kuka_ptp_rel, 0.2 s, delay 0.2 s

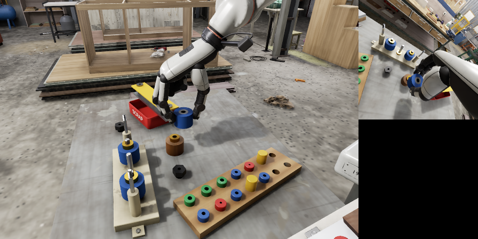R joints 48 10 112 18 30 -46, 499 -394 966, -1 -1 -100, 88 -48 -1, 42, tips 22 30 177, 34 94 178, 9 94 178, -14 60 80, -31 59 72. Torso joints 477. Base. Camera 815 68 1284, -48 -71 -52, -83 56 -1

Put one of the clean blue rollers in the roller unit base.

PTP_REL {A1 -3.90, A2 4.05, A3 -6.48, A4 -4.06, A5 2.08, A6 4.36}
GRIP(27.6)
